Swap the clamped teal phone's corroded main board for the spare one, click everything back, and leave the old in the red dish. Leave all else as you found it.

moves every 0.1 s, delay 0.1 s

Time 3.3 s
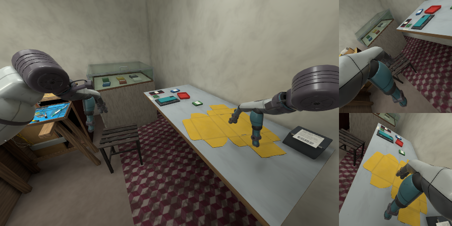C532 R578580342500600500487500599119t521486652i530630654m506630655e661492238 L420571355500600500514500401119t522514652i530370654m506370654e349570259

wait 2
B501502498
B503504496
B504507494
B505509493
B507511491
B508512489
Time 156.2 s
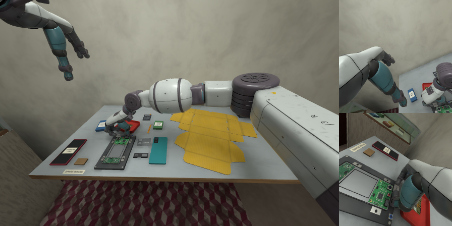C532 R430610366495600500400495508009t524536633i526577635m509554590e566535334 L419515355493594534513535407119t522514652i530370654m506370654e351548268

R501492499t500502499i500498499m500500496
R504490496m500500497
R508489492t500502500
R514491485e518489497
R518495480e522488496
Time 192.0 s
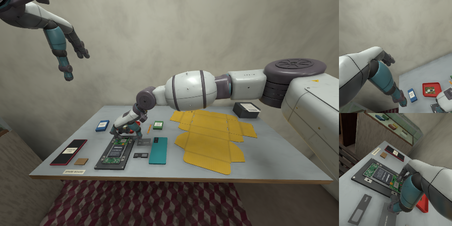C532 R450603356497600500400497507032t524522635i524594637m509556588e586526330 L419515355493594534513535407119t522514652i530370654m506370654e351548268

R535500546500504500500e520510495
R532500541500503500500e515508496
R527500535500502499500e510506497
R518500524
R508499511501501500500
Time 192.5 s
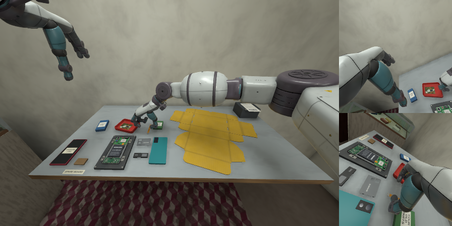C532 R467603377497600500401497512031t523522635i524593637m509555593e595532327 L419515355493594534513535407119t522514652i530370654m506370654e351548268

hold
hold
R500500500
R500501500t501504498i501497498
R499503498t501507498i501493498
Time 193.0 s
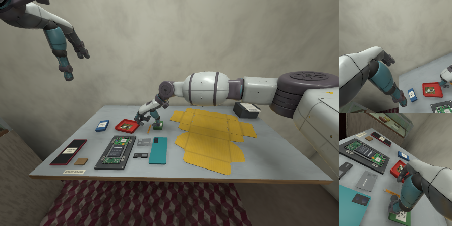C532 R469603380497600501401497513031t523522635i524593637m509555593e596533327 L419515355493594534513535407119t522514652i530370654m506370654e351548268

R499504496t500510498i501491499
R499505496t500509499i501489500
R499504496t500507500i501490500
R499504496499501500500t500507500i500495500
R500504496500502500500t500502500i500499500
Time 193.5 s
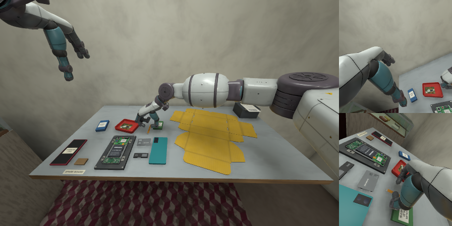C532 R469605379497600501401497513013t524534633i526580635m509555593e596533327 L419515355493594534513535407119t522514652i530370654m506370654e351548268

R500505497t500497499i500497499m500500499
R499504496500501500500t500495500i500499500m499500500
R499505496t500500501i500499500
R499505496500501500500t500503501m500500501
R500505496500502500500t500504500
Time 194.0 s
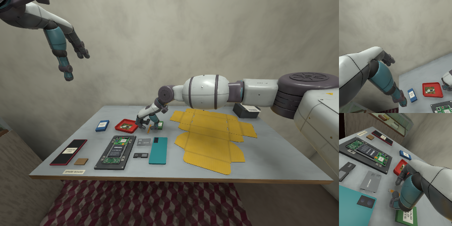C532 R468607377497600501401497515012t524533633i526577635m508555592e596533327 L419515355493594534513535407119t522514652i530370654m506370654e351548268

R500504496t500501499i500499500
R499504497500501500500t501504498i501495498m500500498
R499504497500501500500t500501500i500500501m499500500e499495500
R499505497500502500500t500501500i500499500e499495500
R500504497t500501501i500503501m500500501
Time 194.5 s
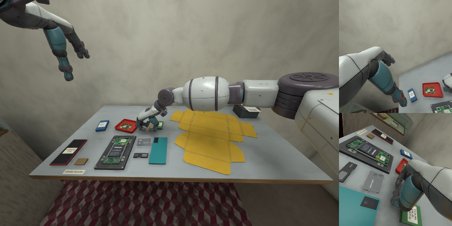C532 R468610375497600501402497518006t524538632i527575634m509555592e597533327 L419515355493594534513535407119t522514652i530370654m506370654e351548268

R500505498500501500500
R500505499i500501500
R500506499500501500500
R500506500
R500506500
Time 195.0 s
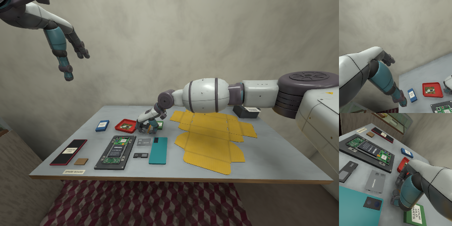C532 R468612374497600501402497520006t524539633i527577635m509555593e597533327 L419515355493594534513535407119t522514652i530370654m506370654e351548268

R500504500
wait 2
Rt500503500i500497500
R500501500t500505500i500496500
Ri500496500
Rt500504500i501496500
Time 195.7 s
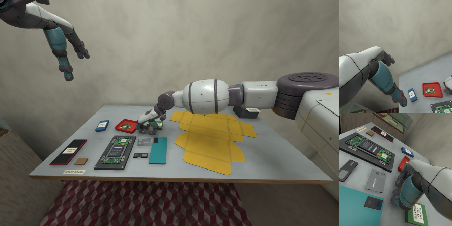C532 R468614374497600501402497520003t524541633i527575635m509555593e597534327 L419515355493594534513535407119t522514652i530370654m506370654e351548268

Rt500503500i501496500
Ri501496501
Rt500499500i499500500
R500501500t500501499i500498499m500500499
Rt500503497i500497497m500499496
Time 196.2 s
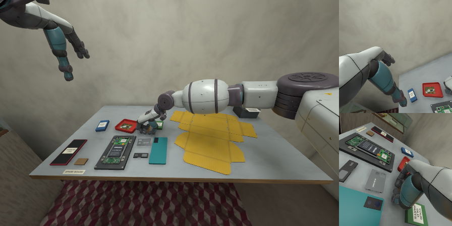C532 R468613374497600501402497520000t524544634i527571636m509555593e597534327 L419515355493594534513535407119t522514652i530370654m506370654e351548268

Rt501505497i501496498
R500499500m500500496
R500497500t501506498i501495498m500500496
R500495500m500500496
R500492500m500500496
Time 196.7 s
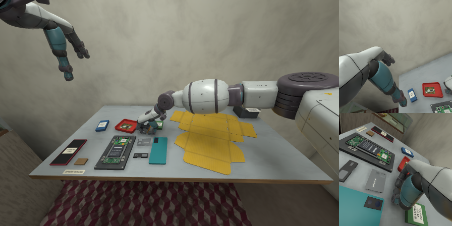C532 R468613374497600501402497520000t524544633i527571635m509554588e597533327 L419515355493594534513535407119t522514652i530370654m506370654e351548268

R499484499
R497477496m500500496e499485499
R488476484500499500500e495482500
R479480471500498500500m500500496e491481501
R471488460500498500500e484482503
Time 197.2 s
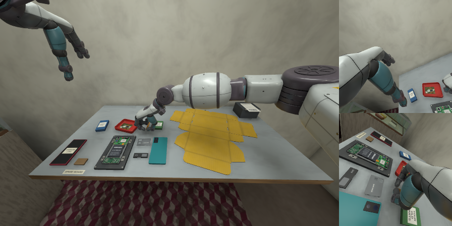C532 R466605371497600501402497520000t524544633i527571635m509554582e596528326 L419515355493594534513535407119t522514652i530370654m506370654e351548268

R468495456500498500500m500501498e480484504
R466501453e476486505
R466500453500498500500e474485505
R466500452500498500500e471487505
R467500454500498500500e471486504
